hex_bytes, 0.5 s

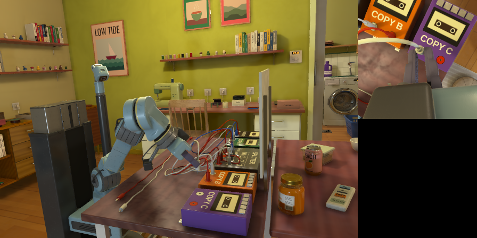R 22 251 685, 65 75 11, 25 -8 -96, 11. Base. Camera 392, -1 19 98, 100 7 0

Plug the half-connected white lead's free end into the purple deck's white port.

6937E39BB7FC90C96EFFA800800800
